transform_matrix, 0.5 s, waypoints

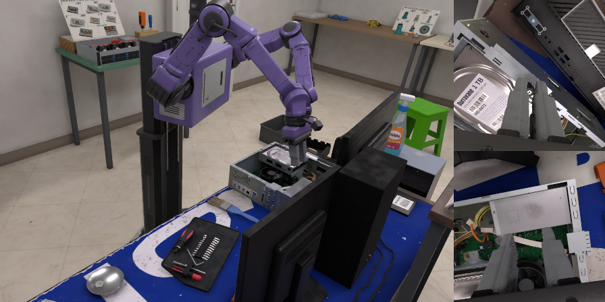R 529 -161 935, 25 -8 -97, -30 -95 0, 30. L 470 62 872, 0 0 -100, 97 25 0, 9. Base. Camera 706 -1216 1532, -33 81 -49, 91 42 7
right matrix: 0.919 -0.305 0.249 0.529 -0.294 -0.952 -0.079 -0.161 0.261 -0.001 -0.965 0.935; gripper: 0.030
left matrix: -0.253 0.967 -0.002 0.470 0.967 0.253 -0.001 0.062 -0.001 -0.002 -1.000 0.872; gripper: 0.009
base: 0.000 0.000 0.000

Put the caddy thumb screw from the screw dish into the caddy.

right matrix: 0.919 -0.304 0.249 0.529 -0.294 -0.953 -0.079 -0.161 0.262 -0.001 -0.965 0.935
left matrix: -0.253 0.967 -0.002 0.469 0.967 0.253 -0.002 0.063 -0.001 -0.002 -1.000 0.867; gripper: 0.006
